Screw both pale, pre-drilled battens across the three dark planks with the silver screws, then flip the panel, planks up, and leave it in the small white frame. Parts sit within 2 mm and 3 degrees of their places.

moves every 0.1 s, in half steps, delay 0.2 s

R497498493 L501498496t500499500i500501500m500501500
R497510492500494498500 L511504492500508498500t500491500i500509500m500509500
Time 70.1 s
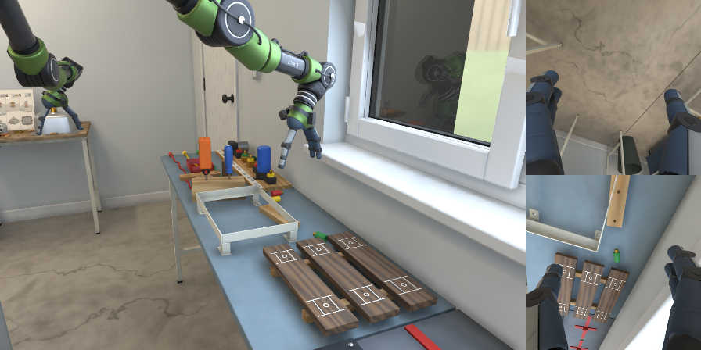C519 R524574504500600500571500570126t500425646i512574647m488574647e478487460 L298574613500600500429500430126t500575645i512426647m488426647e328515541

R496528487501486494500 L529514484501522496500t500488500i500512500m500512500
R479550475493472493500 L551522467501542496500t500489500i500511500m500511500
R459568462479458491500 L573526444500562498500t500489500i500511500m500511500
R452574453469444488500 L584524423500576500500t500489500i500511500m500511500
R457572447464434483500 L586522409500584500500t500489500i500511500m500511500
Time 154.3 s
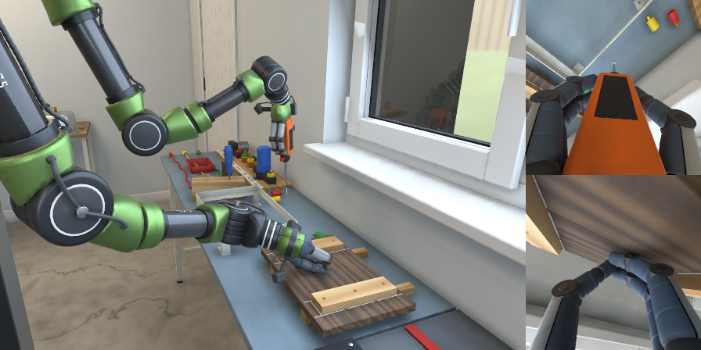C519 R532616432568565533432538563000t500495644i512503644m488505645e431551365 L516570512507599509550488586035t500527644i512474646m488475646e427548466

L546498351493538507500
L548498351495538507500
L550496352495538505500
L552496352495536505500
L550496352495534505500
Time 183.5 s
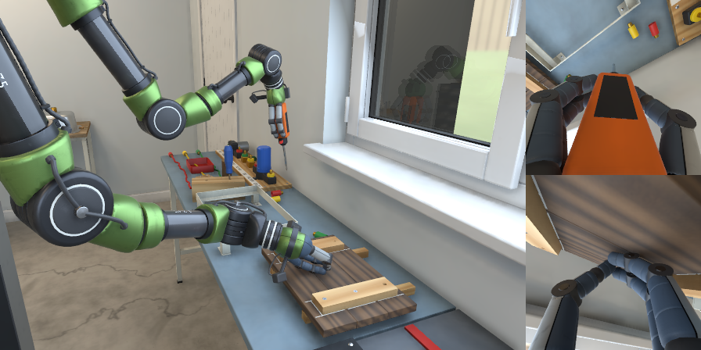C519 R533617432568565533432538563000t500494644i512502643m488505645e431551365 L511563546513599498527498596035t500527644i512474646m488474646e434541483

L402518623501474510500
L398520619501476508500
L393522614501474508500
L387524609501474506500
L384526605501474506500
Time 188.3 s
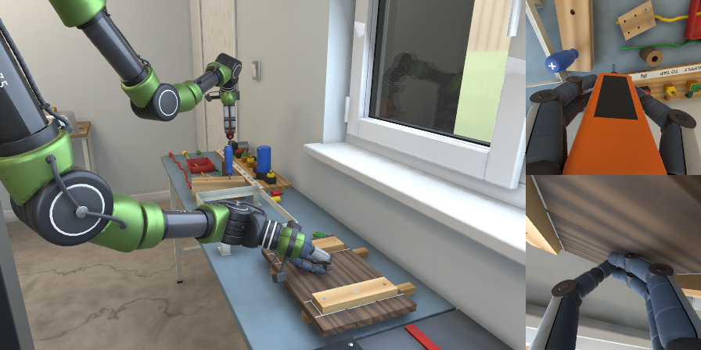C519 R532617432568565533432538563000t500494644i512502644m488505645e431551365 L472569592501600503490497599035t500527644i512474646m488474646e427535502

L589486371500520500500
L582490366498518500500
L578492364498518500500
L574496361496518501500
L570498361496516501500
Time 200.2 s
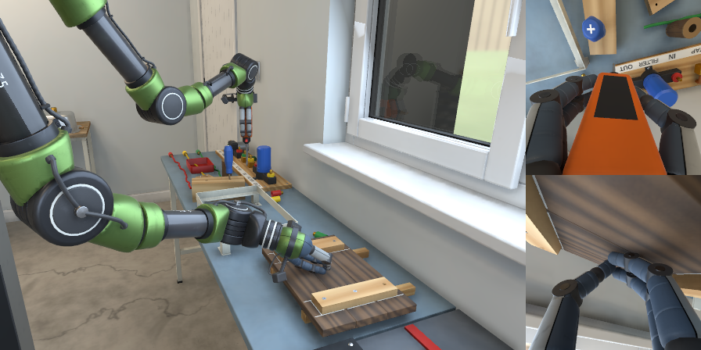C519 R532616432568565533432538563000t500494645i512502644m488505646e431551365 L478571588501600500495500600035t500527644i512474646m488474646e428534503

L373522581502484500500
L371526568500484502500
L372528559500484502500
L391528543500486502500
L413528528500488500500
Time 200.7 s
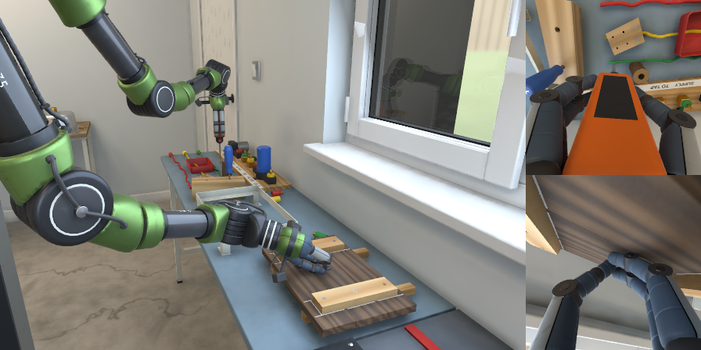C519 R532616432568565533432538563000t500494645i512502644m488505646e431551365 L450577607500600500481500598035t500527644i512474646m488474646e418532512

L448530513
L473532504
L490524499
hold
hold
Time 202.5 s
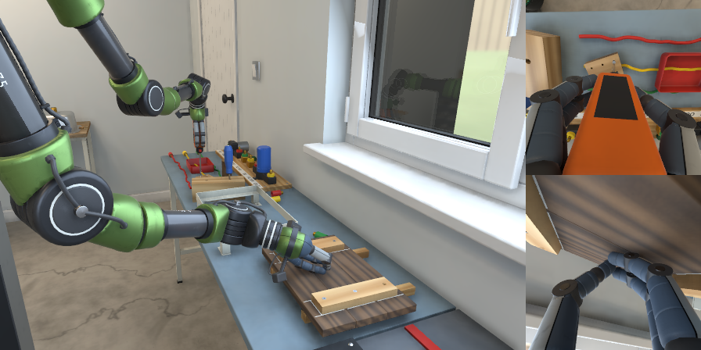C519 R532616432568565533432538563000t500494645i512502644m488505646e431551365 L434588612500600500474500597035t500527644i512474646m488474646e413533512

hold
hold
hold
L500504498
L501490496
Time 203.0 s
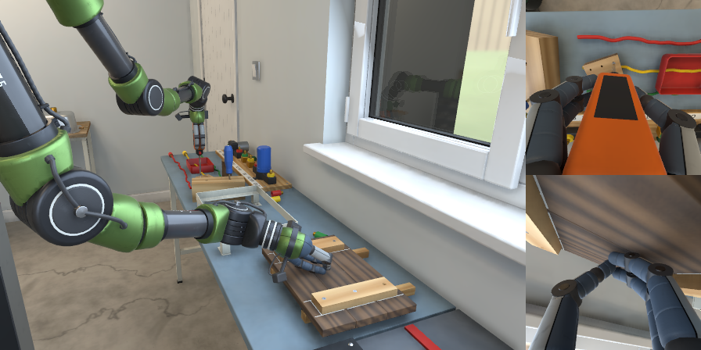C519 R532616432568565533432538563000t500494644i512503644m488505645e431550366 L434590613500600501474499597035t500527644i512474646m488474646e413532513

L499470496
L499452496
L498438498
L501438496
L505440495500502500500
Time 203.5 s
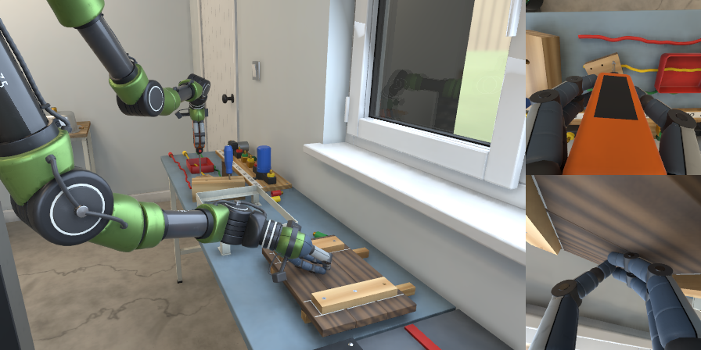C519 R532617432568565533432538563000t500494644i512502644m488505645e431551365 L434586613500600500474500597035t500527644i512474646m488474646e413533512

L524446489502504498500
L549450481503508496500
L582452461505512495500
L607450445505516495500
L620454424505518493500
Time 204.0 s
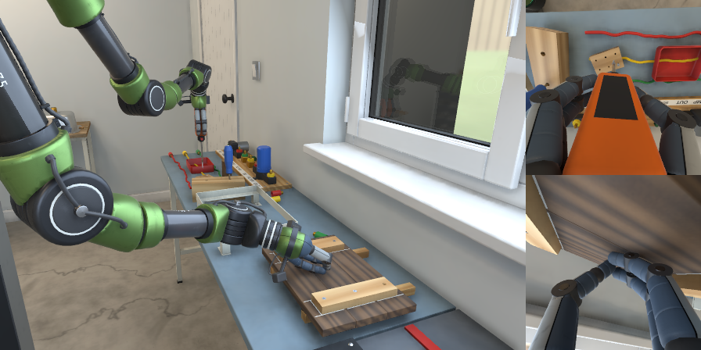C519 R532616432568565533432538563000t500494644i512502644m488505645e431551365 L440573611501600502477499597035t500527644i512474646m488474646e416533511

L622458410505520493500
L616464395505520493500
L608470384505520495500
L595476372503520496500
L584482363501520496500
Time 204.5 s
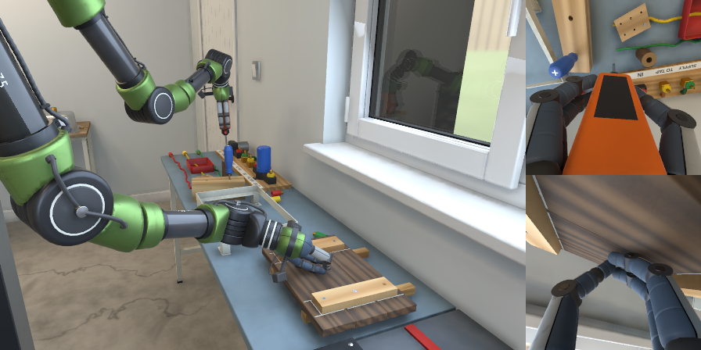C519 R533616432568565533432538563000t500494644i512502644m488505645e431551365 L465565595506600505490495599035t500527644i512474646m488474646e422537502

L571488357500518498500
L562492351498518500500
L550496346498518502500
L544500345498518502500
L539504342497516504500
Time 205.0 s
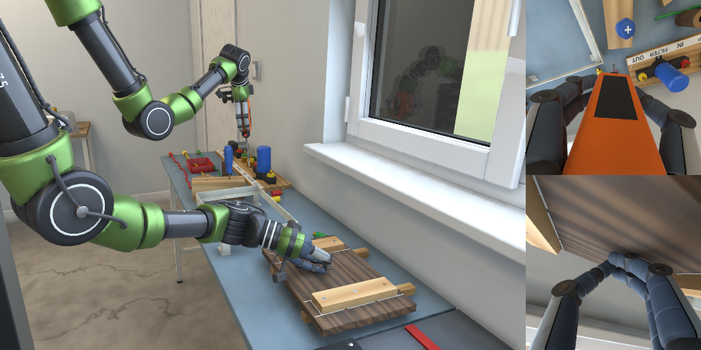C519 R533616432568565533432538563000t500494644i512502644m488505645e431551365 L484562564509599506505493600035t500527644i512474646m488474646e424544486

Rt500502500 L537506342495516505500
L535508341495516507500
L535510341495518507500
L537510342495518505500
L539510342497518506500
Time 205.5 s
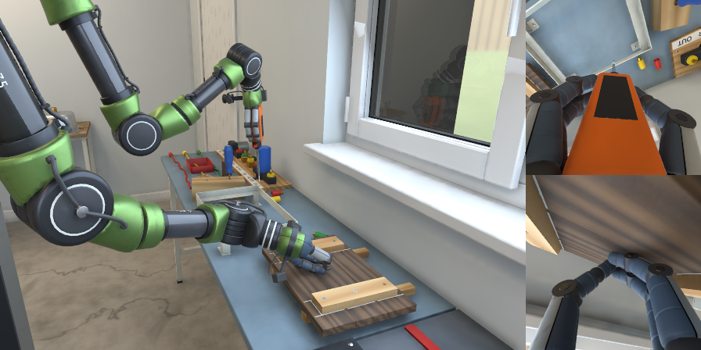C519 R533616432568565533432538563000t500494645i512502644m488505646e431550365 L495563525506600503520496598035t500527644i512474646m488474646e421549468

L541510342497520506500
L541510342497520506500
L539510344497520506500
L539508344497520504500
L535508343498520502500
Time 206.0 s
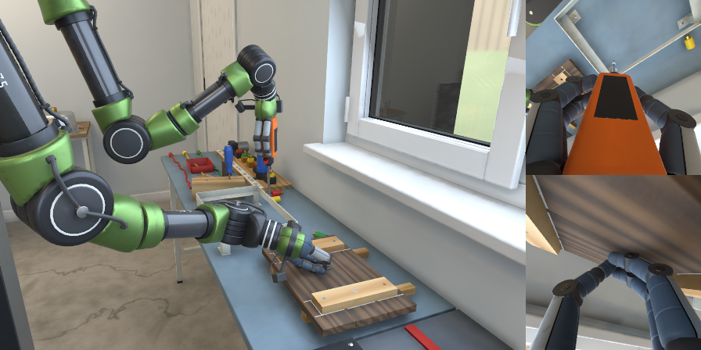C519 R533616432568565533432538563000t500495645i512503644m488505646e431550366 L503566493502600501533498594035t500527644i512474646m488474646e421550460

Rt500501499 L530510349498518502500
L523510368498516502500
L517514393498514500500
L510520431
L503528464498504500500
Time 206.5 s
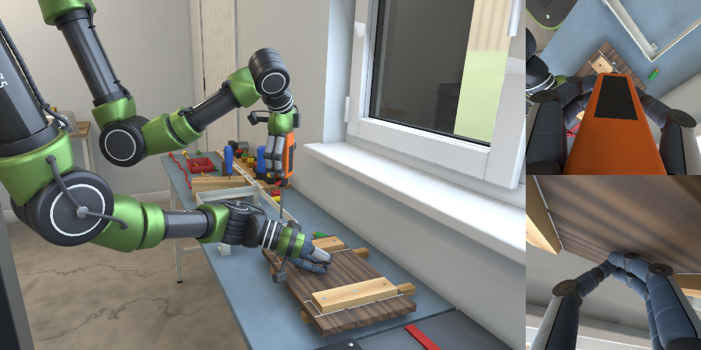C519 R533616432568565533432538563000t500494644i512503644m488505646e431550366 L510569459500600501547500588035t500527644i512474646m488474646e424549452

L500520486
L499508496500502500500
hold
L498498500
hold
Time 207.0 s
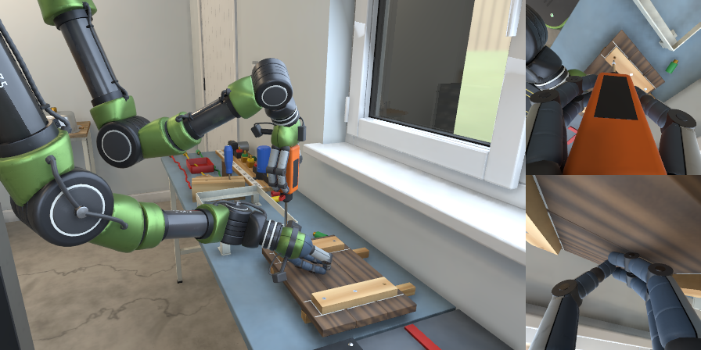C519 R533616432568565533432538563000t500494644i512503644m488505646e431550366 L512573449500600500550500586035t500527644i512474646m488474646e424549450

hold
hold
L500498502
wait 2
L498498500
hold
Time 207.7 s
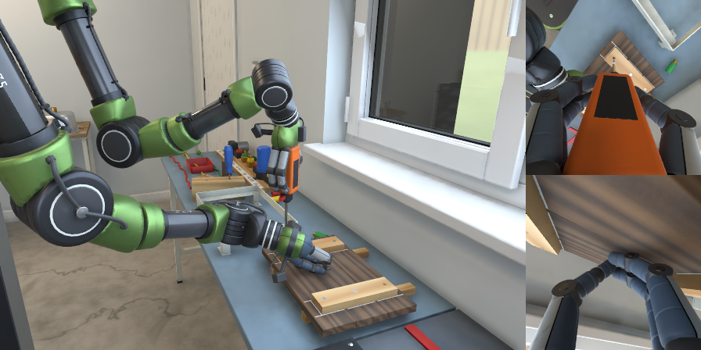C519 R533616432568565533432538563000t500494644i512503644m488505646e431550365 L512574450500600500551500586035t500527644i512474646m488474646e424549450

hold
L496500499
L492504503
L492510503
L494512501
L496514499
L498514500
L498512500
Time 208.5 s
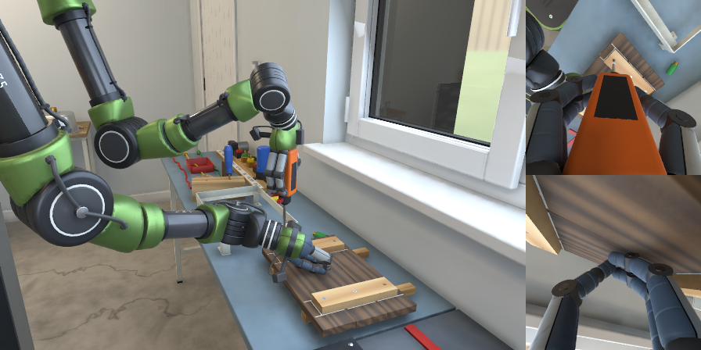C519 R533616432568565533432538563000t500494644i512503644m488505646e431551365 L511576450500600500551500586035t500527644i512474646m488474646e423550450

L498508500
L498508498
L498510498
L498512498
L498514500
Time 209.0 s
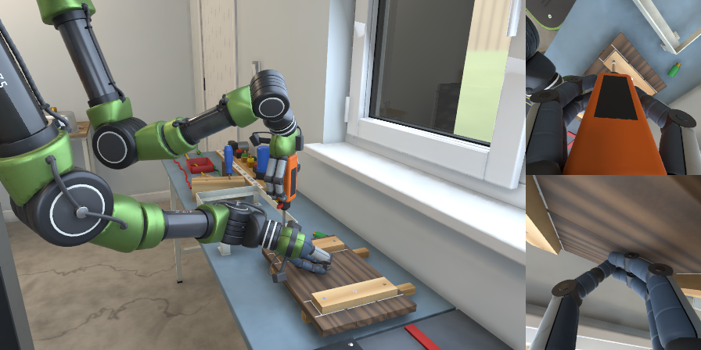C519 R533616432568565533432538563000t500494644i512503644m488505646e431551365 L511579450500600500551500586035t500527644i512474646m488474646e421550450

L498514500
L498514500
Rt500502500 L498512498
L499514496
L499516496500498500500
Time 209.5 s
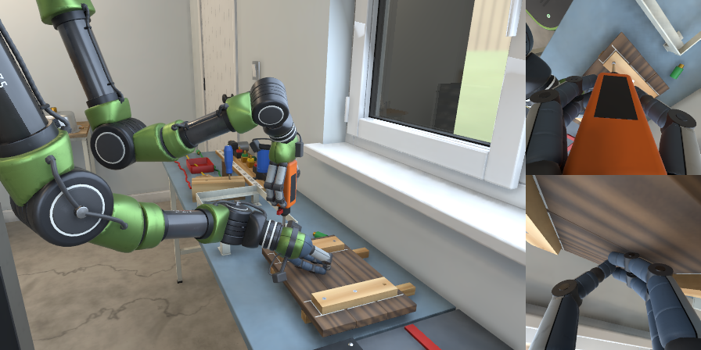C519 R532616432568565533432538563000t500494644i512503644m488505646e431550366 L511582450500600500551500586035t500527644i512474646m488474646e420550451

L500516498
L500518500
L500518502
hold
L497518504
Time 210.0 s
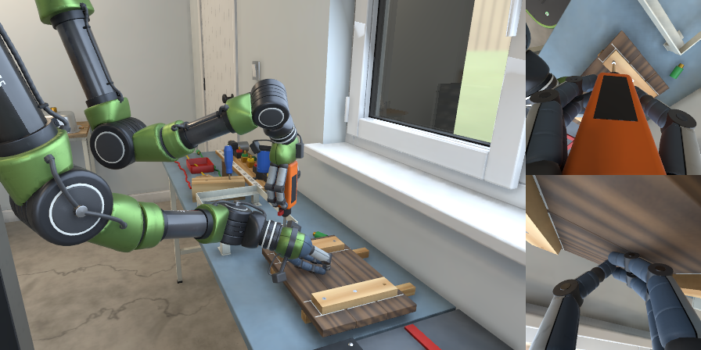C519 R532616432568565533432538563000t500495645i512503644m488505646e431550366 L511583450501600501550499587035t500527644i512474646m488474646e421550450

L495516503498502500500
L495516503
L494516501
L492516501
L492518499
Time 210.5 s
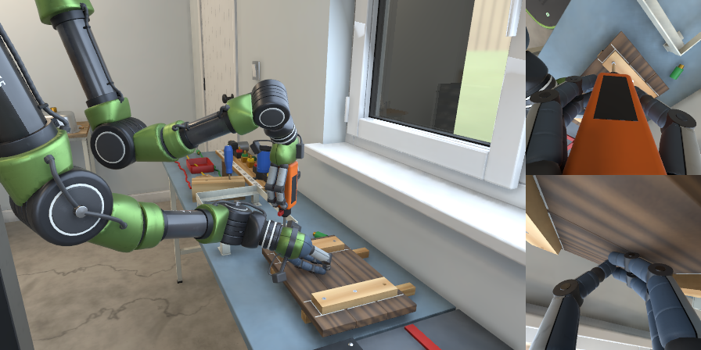C519 R532616432568565533432538563000t500495645i512503644m488505646e431550366 L511583450500600500550500587035t500526644i512474646m488474646e421550451

L494516497
L497516495
L498518498
hold
Rt500501499
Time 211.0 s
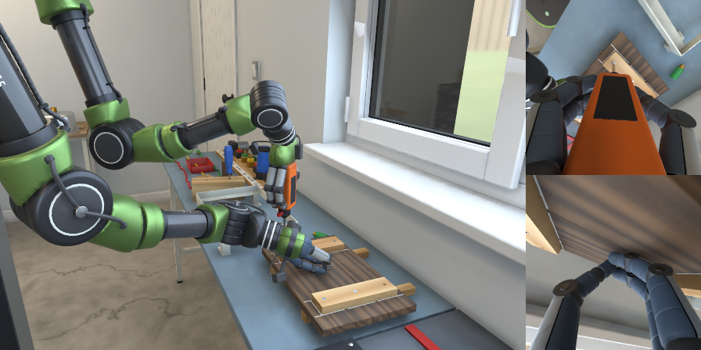C519 R532616432568565533432538563000t500495645i512503644m488505646e431550366 L511584450501600500550499587035t500527644i512474646m488475646e420550451

hold
hold
hold
hold
hold
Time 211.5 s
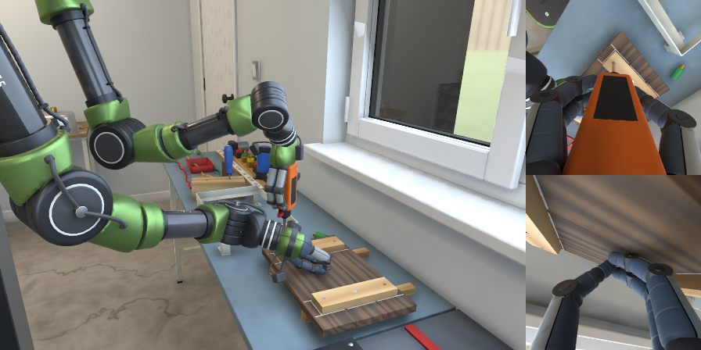C519 R532616432568565533432538563000t500494644i512503644m488505646e431550366 L511584450501600500550499587035t500527644i512474646m488475646e420550451

hold
hold
L496516499
hold
L496518499
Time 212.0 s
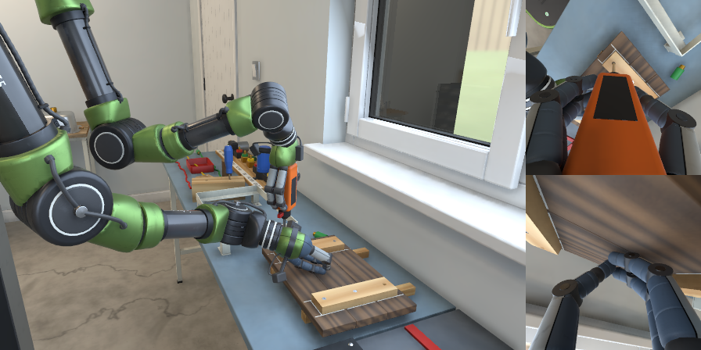C519 R532616432568565533432538563000t500494644i512503644m488505646e431550366 L511584450500600500550499587035t500527644i512474646m488475646e420550451

hold
hold
L498518500
hold
L496518499
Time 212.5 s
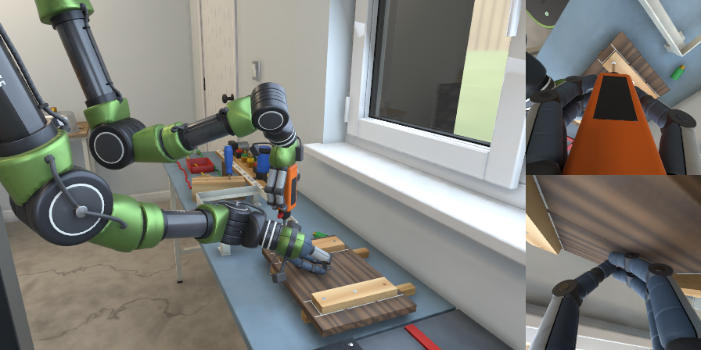C519 R532616432568565533432538563000t500494644i512503644m488505646e431550366 L511585450501600500550499587035t500527644i512474646m488475646e420550451

L496518499
hold
hold
L496518499
hold
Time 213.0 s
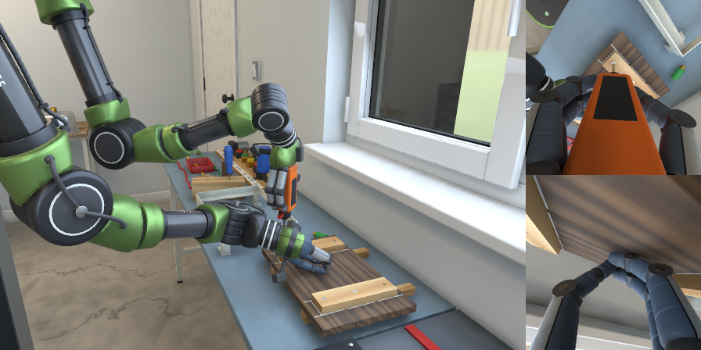C519 R532616432568565533432538563000t500494644i512503644m488505646e431550366 L511585450500600500550500587035t500527644i512474646m488475646e420550451

L496518499
hold
L496518499
hold
hold
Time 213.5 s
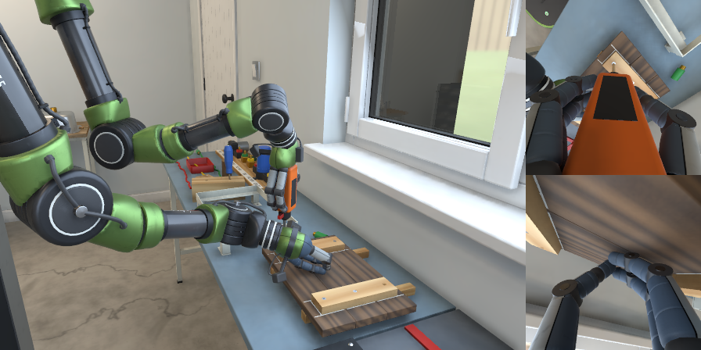C519 R532616432568565533432538563000t500494644i512503644m488505646e431550366 L511585450500600500550500587035t500527644i512474646m488475646e420550451

hold
Rt500502499
hold
L496514499
L496500499
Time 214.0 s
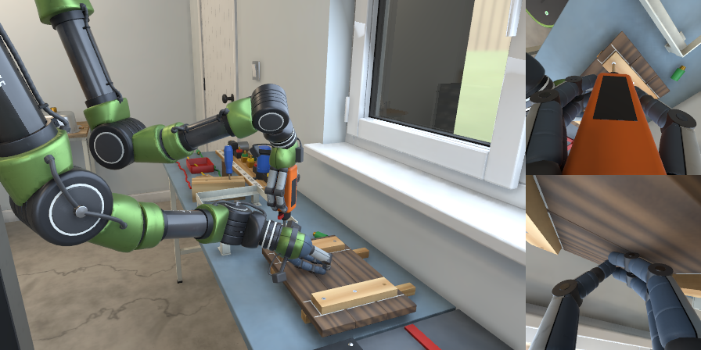C519 R532616432568565533432538563000t500495644i512503644m488505646e431550366 L511585450501600500549500587035t500527644i512474646m488475646e420550451

L496486499
L498472500
L497462504
L495460520498498500500
L494464544498496498500
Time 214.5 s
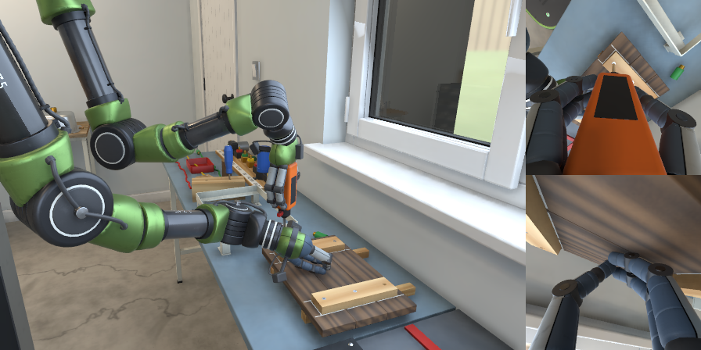C519 R533616432568566533432538563000t500495644i512503644m488505646e431551365 L511583450500600500550500587035t500527644i512474646m488474646e420550451

L491472577498492498500
L487476605499488496500
L481480631497486495500
L477482644497484495500
L474484652499482496500
